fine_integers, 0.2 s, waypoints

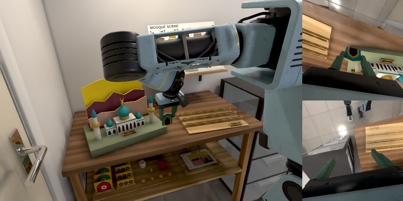R 341 -132 279, 0 0 -100, 0 100 0, 110. L 333 384 111, 26 2 -96, -8 100 0, 49. Base. Camera -337 633 513, 88 -23 -41, -28 -96 -5
34068,-13176,27896,10,31413,2,11000,33271,38428,11105,-1172,28709,121,4880,0,0,0

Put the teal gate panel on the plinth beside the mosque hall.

34083,-13202,27898,12,31414,-11,11000,34150,43784,11423,-1627,28686,168,3895,3,7,-1
